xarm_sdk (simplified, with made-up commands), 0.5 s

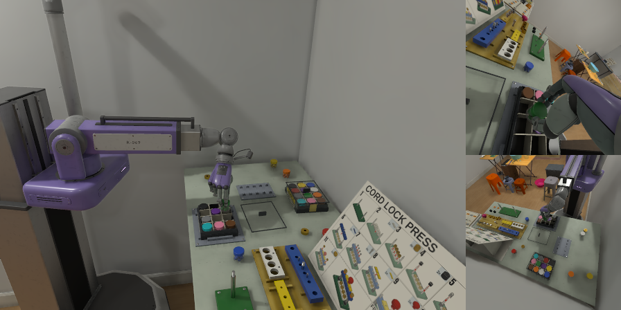R 567 35 902, 1 0 -100, -9 -100 0, 28, tips 15 23 122, 23 66 123, 5 66 123, -8 28 66, -16 30 57. Base. Camera 712 -907 1539, -11 90 -43, 99 13 1
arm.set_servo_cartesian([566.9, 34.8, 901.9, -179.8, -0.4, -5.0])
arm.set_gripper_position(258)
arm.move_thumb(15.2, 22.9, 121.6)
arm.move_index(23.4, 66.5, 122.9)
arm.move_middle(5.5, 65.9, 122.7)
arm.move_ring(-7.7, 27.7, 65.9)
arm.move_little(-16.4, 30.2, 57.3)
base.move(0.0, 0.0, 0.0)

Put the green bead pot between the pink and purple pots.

arm.set_servo_cartesian([543.5, 5.2, 898.2, -180.2, 0.0, -12.1])
arm.set_gripper_position(125)
arm.move_thumb(16.5, 42.8, 115.6)
arm.move_index(22.7, 57.5, 120.0)
arm.move_middle(5.4, 55.3, 118.7)
arm.move_ring(-7.9, 27.9, 65.1)
arm.move_little(-16.0, 30.3, 57.9)
base.move(-0.1, -0.1, 0.0)
